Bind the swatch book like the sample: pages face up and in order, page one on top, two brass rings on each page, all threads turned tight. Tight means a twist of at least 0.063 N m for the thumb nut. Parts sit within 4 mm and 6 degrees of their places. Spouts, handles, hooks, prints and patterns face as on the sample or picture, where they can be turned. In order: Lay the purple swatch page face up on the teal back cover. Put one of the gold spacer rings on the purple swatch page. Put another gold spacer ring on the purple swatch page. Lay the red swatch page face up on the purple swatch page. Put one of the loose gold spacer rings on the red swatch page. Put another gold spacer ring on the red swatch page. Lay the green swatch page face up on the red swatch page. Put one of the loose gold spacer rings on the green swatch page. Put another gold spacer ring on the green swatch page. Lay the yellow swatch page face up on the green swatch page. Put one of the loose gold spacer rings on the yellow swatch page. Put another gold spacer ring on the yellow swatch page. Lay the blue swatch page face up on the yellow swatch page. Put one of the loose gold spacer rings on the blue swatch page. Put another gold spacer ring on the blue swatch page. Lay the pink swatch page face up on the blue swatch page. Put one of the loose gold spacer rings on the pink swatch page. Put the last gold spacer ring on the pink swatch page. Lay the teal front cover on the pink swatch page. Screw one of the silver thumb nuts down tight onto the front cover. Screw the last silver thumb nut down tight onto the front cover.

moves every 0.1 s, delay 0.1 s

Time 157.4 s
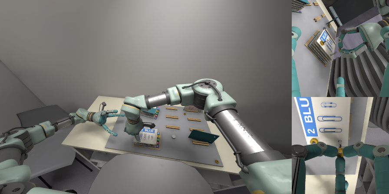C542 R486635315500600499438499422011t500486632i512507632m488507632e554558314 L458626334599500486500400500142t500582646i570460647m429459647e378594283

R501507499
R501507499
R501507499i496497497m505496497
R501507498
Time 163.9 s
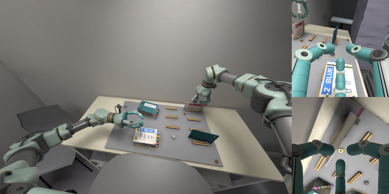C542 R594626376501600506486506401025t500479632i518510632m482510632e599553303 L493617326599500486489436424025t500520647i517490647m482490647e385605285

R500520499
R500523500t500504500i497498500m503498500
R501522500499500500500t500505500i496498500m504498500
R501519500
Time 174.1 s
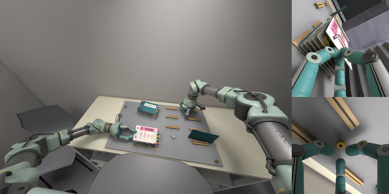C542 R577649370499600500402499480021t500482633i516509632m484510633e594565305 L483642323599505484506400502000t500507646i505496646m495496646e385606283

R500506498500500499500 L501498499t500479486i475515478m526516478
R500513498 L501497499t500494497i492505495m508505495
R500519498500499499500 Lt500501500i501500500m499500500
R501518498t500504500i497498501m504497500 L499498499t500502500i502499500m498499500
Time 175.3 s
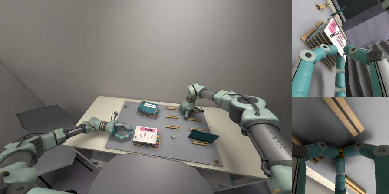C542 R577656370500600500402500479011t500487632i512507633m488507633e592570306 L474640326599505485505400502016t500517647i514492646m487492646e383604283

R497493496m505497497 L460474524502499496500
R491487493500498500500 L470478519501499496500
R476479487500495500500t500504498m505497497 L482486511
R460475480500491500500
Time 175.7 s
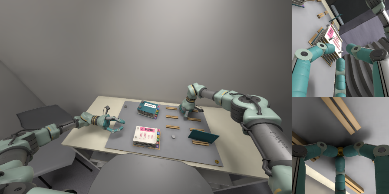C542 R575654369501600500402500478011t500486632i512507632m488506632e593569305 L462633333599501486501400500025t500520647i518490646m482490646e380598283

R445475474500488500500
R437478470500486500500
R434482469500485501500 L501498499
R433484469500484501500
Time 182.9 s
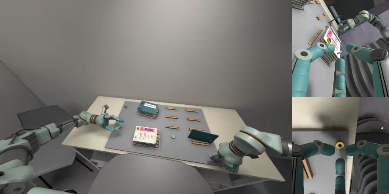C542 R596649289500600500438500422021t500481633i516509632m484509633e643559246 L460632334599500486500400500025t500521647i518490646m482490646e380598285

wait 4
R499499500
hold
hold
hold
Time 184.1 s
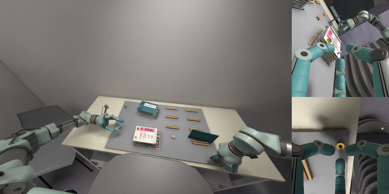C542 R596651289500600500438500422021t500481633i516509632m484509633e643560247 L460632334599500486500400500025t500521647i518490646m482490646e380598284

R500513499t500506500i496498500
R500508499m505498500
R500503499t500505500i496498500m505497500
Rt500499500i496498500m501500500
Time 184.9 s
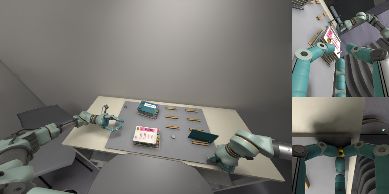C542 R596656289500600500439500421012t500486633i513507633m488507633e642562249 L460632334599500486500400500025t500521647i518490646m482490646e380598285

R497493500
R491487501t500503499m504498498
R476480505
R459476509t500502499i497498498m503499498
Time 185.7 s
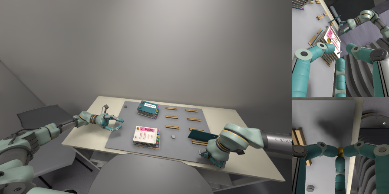C542 R581648293500600500439500421011t500486632i513507632m489506632e637560262 L460632334599500486500400500025t500521647i518490646m482490646e380598284

R430487515
R430487515e448504564
R431487515e444501560
R431487515
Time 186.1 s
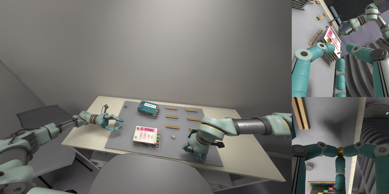C542 R559643298500600500438500421011t500486632i513507632m489507632e624561283 L460632334599500486500400500025t500521647i518490646m482490646e380598284

R431487515
R431488515
R431487516
R431487516
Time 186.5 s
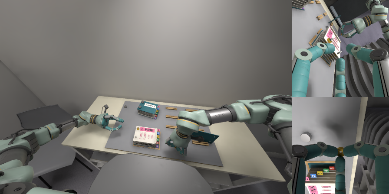C542 R538640303500600500438500421011t500486632i513507632m489507632e605562299 L460632334599500486500400500025t500521647i518490646m482490646e380598284

R431487516
R431488515
R431488515
R431488515
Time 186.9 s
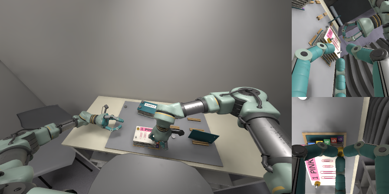C542 R516637308500600500438500421011t500486632i513507632m489507632e585562309 L460632334599500486500400500025t500521647i518490646m482490646e380598284

R433489515
R436491514
R449496511
R463500508
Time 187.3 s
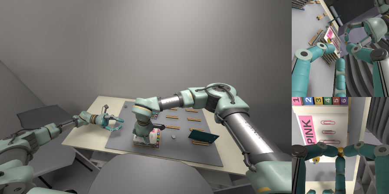C542 R498634313500600499438500421011t500486632i513507632m489507632e564562314 L460632334599500486500400500025t500521647i518490646m482490646e380598284

R479501504
hold
hold
hold
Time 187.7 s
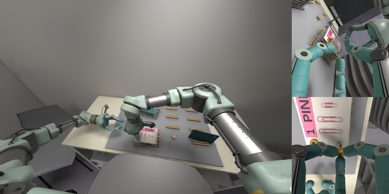C542 R486634315500600500438500421011t500486632i513507632m489507632e555562314 L461632334599500486500400500025t500521647i518490646m482490646e380598284

hold
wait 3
R502499498
hold
Ri496498497m502499499
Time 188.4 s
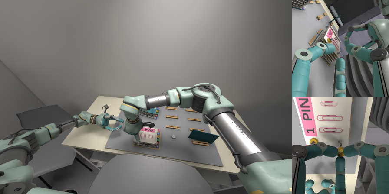C542 R485634315500600500439500421011t500486632i513507632m489507632e555562314 L460632334599500486500400500025t500521647i518490646m482490646e380598284

hold
hold
R501500499
R501502499
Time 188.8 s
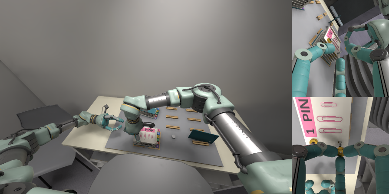C542 R485634315500600500439500421011t500486632i512507632m488507632e555562314 L460632334599500486500400500025t500521647i518490646m482490646e380598284

R500504500
R500506500
R500507499
R500507499
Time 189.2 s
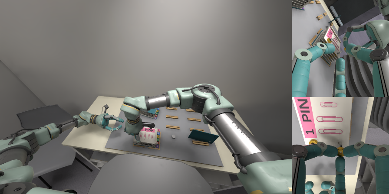C542 R485635316500600500438500421011t500486632i512507632m488507632e555563314 L460632334599500486500400500025t500521647i518490646m482490646e380598284

R501507499
R501506499
R501507499
R501507499
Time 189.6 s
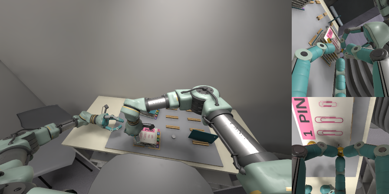C542 R485637316500600500438500421011t500486632i512507632m488507632e554565314 L460632334599500486500400500025t500521647i518490646m482490646e380598284

R501507498
R501506498
R501506499i498498498
R501506499
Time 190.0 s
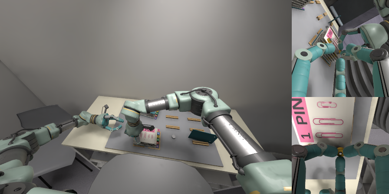C542 R485640315500600500439500421011t500486632i512507631m488507632e554567314 L460632334599500486500400500025t500521647i518490646m482490646e380598284

R500505499
hold
hold
hold
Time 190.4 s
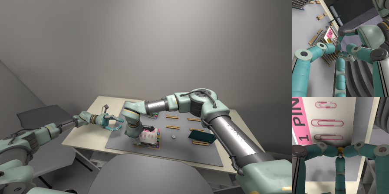C542 R485642315500600500438500421011t500486632i512507631m488507632e554568314 L460632334599500486500400500025t500521647i518490646m482490646e380598284

Ri498498499m502498499
R501497499t500501499i499499499m501499499
R501494499t500499500i501500500m499500500
R503489499t500498500i502501500m498501500 L502498499501500500500
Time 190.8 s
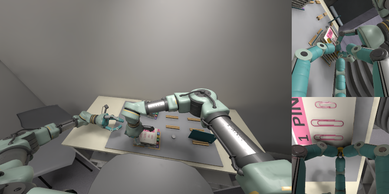C542 R485642316500600500438500421011t500486632i513507631m488507632e554568314 L460632334599500486500400500025t500521647i518490646m482490646e380598284

R514482499500499500500t500497500i503502500m497502500 L507496497505500500500
R527477499500497500500t500496500m496503500 L514492495511500499500
R545478499500495500500i502502501 L528486492521500497500
R559483499500494500500t500496500i503502501m496502500e553479496 L541479489531500496500
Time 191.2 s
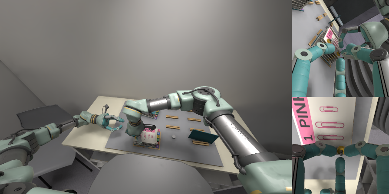C542 R488638316500600500439500421017t500483632i515508631m486508632e558565314 L462631334599500486500400496025t500521647i518490646m482490646e380598284

R568487500500493500500e561481492 L552474486538500494500
R571490500500493500500 L557472485543500494500e508511502
R571491499500492500500 L557471484544500493500e512512504
R571490499500492500500 L554472485542500494500
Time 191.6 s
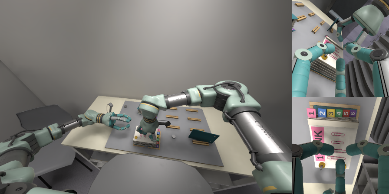C542 R507633316500600500445500416024t500480632i517510632m482510632e575558312 L476624330599500486495408461025t500521647i518490646m482490646e381600283

R571491499500492500500 L545477487534500495500
R572492499500493499500 L533483490525500496500
R571491499500493499500 L520489494515500497500
R571491500500493499500
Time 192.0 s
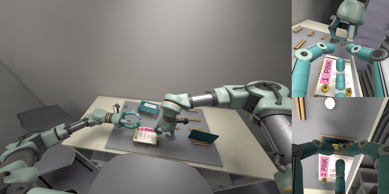C542 R529631316500600500452500412025t500479632i518510632m482510632e596554305 L490618327599500486490431428025t500521647i518490646m482490646e384604285

R571491500500492500500
R571491500500492500500 L501498499501500500500
R571491499500492500500
R571491499500492500500
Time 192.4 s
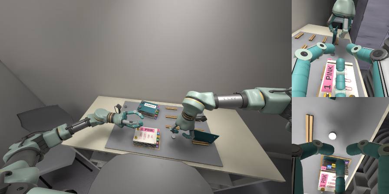C542 R551629317500600500460500408025t500479632i518510632m482510632e614550292 L493617326599500486489436424025t500521647i518490646m482490646e385605285

R570491499500493500500
R566492499500493500500
R554493499500494499500
R539494500
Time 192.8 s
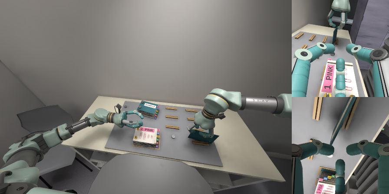C542 R572627317499600500467500406025t500479632i518510632m482510632e628548277 L492617326599500486489436424025t500521647i518490646m482490646e385605285

R523496499
hold
hold
hold
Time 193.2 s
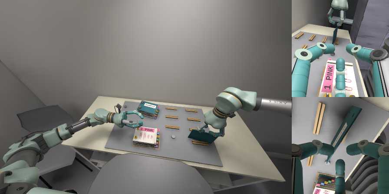C542 R583625317500600500470500404025t500479632i518510632m482510632e632547271 L492617326599500486489436424025t500521647i518490646m482490646e385605285

hold
hold
hold
R499499500
R498499500 L499499499
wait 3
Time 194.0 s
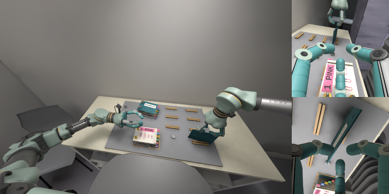C542 R583625318500600500470500404025t500479632i518510632m482510632e632547271 L492617326599500486489436424025t500521647i518490646m482490646e385605285

hold
R500505498500499500500
R500512498500498501500
R500519498
R500523499t500505500i496498500m504498500
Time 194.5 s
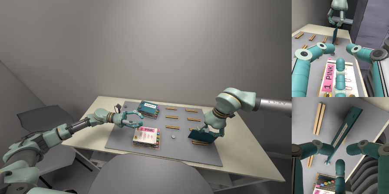C542 R582627317500600500471500404025t500479632i518510632m482510632e632547271 L492617326599500486489436424025t500521647i518490646m482490646e385605285

R500523499t500506500
R500520500i496498500m504498500
R500513500500500500500t500504500i496498500m504498500
Rt500503500i496498500m504498500
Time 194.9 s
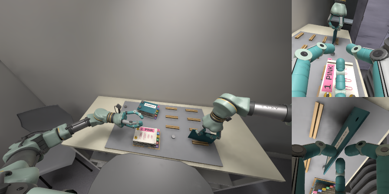C542 R582633317500600500472500404017t500484632i515508632m485509632e632552272 L492617326599500486489436424025t500521647i518490646m482490646e385605285

Rt500504500i496498500m504498500
Rt500504500i496498500m504498500
Rt500504500i496498500m504498500
Rt500499500i498499500m504497500
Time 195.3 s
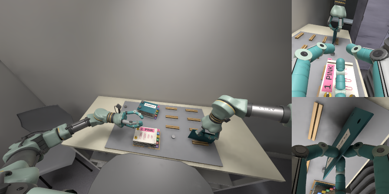C542 R582636318500600500472500404008t500489633i510506633m489506633e631553272 L492617326599500486489436424025t500521647i518490646m482490646e385605285

Ri501500500m505497500
R500498499m505497499
R500493499t500504498i495497497m504497497
R499487499500498500500t500512492i485491488m512492488
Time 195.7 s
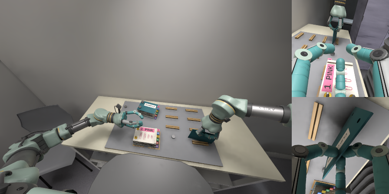C542 R582636318500600500472500404005t500487633i510506633m493504633e631553272 L492617326599500486489436424025t500521647i518490646m482490646e385605285

R494482500498491500500t500518486i478487479m519489479
R487480501496481501500t500519485i478487477m521487475e489483514
R479482503494469502500
R473484505493459503500t500518486m521486476
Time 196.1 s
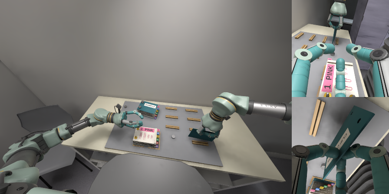C542 R581632318499600498479498402000t500490632i506505631m495505632e630550274 L492617326599500486489436424025t500521647i518490646m482490646e385605285

R469487505492453505500 L499498499
R467487506491450506500
R466488505491450508500
R466488505492449509500
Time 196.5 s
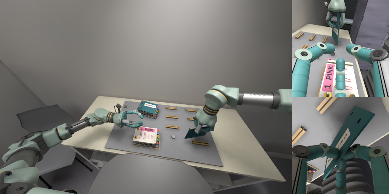C542 R572627319498599489525490404000t500490632i506505631m495505632e624545282 L492616326599500486489436424025t500521647i518490646m482490646e385604285

R466488505492450511500
R467488505492450512500
R467488505492450513500
R467488505493450515500
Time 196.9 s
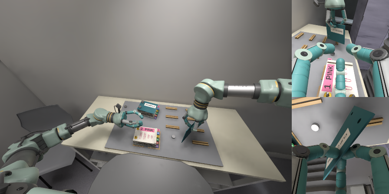C542 R562624321497598478572487432000t500490632i506505631m495505632e615542291 L492616326599500486489436424025t500521647i518490646m482490646e385604285

R467488505493450516500
R467488505493451518500
R467488505493451519500
R467488505493452520500
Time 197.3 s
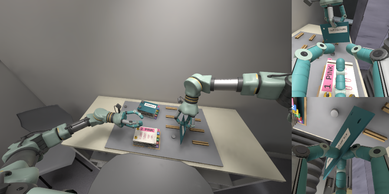C542 R552620322496595468598498480000t500490632i506505631m495505632e605541298 L492616326599500486489436424025t500521647i518490646m482490646e385604285

R467488505494452521500
R467488505494453522500
R467488505494454524500
R467489505494454525500
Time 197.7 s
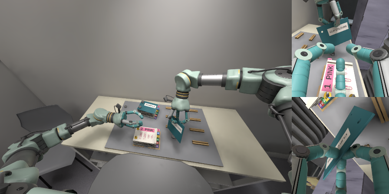C542 R542617324495591460596516524000t500490632i506505631m495505632e595541304 L492616326599500486489436424025t500521647i518490646m482490646e385604285

R467489504494455526500
R467489504494456527500
R468489504495457528500
R470489504495460528500
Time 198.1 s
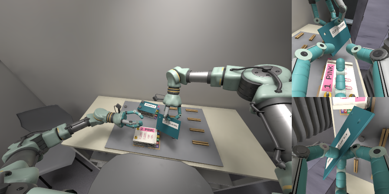C542 R532614325493587450566541563000t500490632i506505631m495505632e584543308 L492616326599500486489436424025t500521647i518490646m482490646e385604285

R476491503496467524500
R482493502497476518500
R490495500499486511500
Rt500517487m521485475
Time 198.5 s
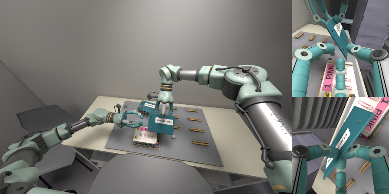C542 R522611327492581442519559579000t500490632i506505631m495505632e575544311 L492616326599500486489436424025t500521647i518490646m482490646e385604285

R499498499500497502500
hold
hold
hold
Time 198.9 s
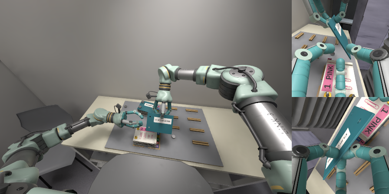C542 R521610327491580441511560579000t500490632i506505631m495505632e573545312 L492616326599500486489436424025t500521647i518490646m482490646e385604285

R501499498 L505498499
L511497499501500500500
L517497498
L520497497t500495500i497502500m503501500
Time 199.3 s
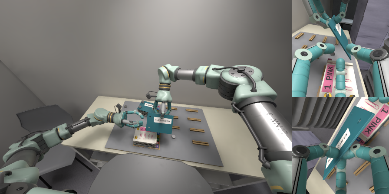C542 R521610327492580441511560579000t500490632i506505631m495505632e573545312 L493616326599500486489436424025t500521647i518490646m482490646e386605285

L520498496501500501500i496502500m504502500
L517498495t500495500
L512498496t500495500i496502500m504502500
Lt500495500i496502500m504502500
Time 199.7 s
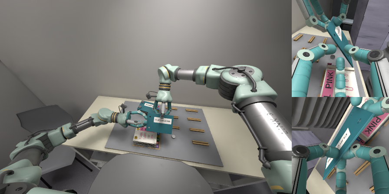C542 R521610327492580441511560579000t500490632i506505631m495505632e573545312 L499616325599500486489437423018t500516647i515492646m485491646e388606287

Lt500495500i496502500m504502500
Lt500495500i496502500m504502500
Rt500518485m521486476 Lt500495500i496503500m504502500
Lt500500499i500501500m504503500
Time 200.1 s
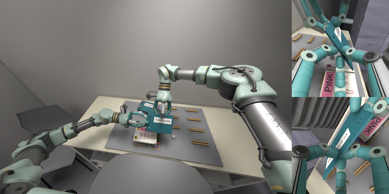C542 R521610327492580441511560579000t500490632i506505631m495505632e573545312 L501616325599501486489437423008t500511647i511493647m489493647e389607288

Lm505503500
Lt500498499i498501499m501501499
Lt500485493i484509490m513508491
Lt500474485i471517478m525516479
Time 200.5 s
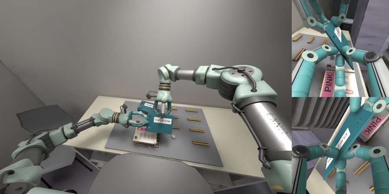C542 R521610327492580441511560579000t500490632i506505631m495505632e573545312 L501616325599501486489437423006t500511647i511494647m492494647e389607288

Lt500468477i466521467m533521467
L501499499i469521470
Lm530521469
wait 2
Rt500510493i488492489m512492489
R501498499t500499500i499500500m501500500 Li471521471
R502497499t500498500i501501500m499501500
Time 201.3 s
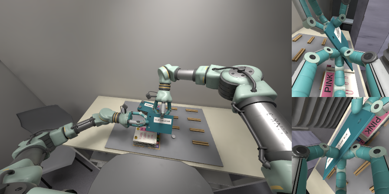C542 R521610327492580441511560579000t500490632i506505631m495505632e573545312 L501616325599501486489437423000t500507646i505495645m495495645e389607288

R502496500t500497500i502501500m498501500
R502491504t500496499i503502499m497502499
R502484508500501500500t500492500i507504500m492504500
R503471512502505500500i509504500m490505500 Li472522471m529522469
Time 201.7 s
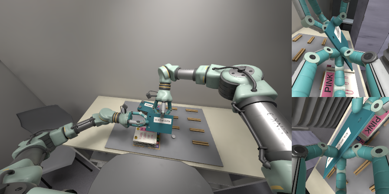C542 R521609328492580441511560579006t500487632i508506632m493506632e573544312 L501616325599501486489437423000t500507646i505495645m495495645e389607288

R506462513504511499500i508503501
R515465506507520498500 L497502498496500500500
R526476496509528498500m497500501 L493507498490500501500
R537492486509535499500 L484516497479500503500
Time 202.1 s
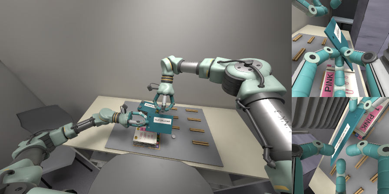C542 R522600332487582445519557580023t500480632i517510632m484511632e575538310 L501616325599501486489436424000t500507646i505495645m495495645e389607287

R545504480508538501500e589508462 L476524497469500505500e490494493
R550515477506539503500 L468531496461500506500e488493491
R553522475504540504500 L464534496457500506500i473523472m529522470e489493492
R555527474502540506500 L464535496456500506500
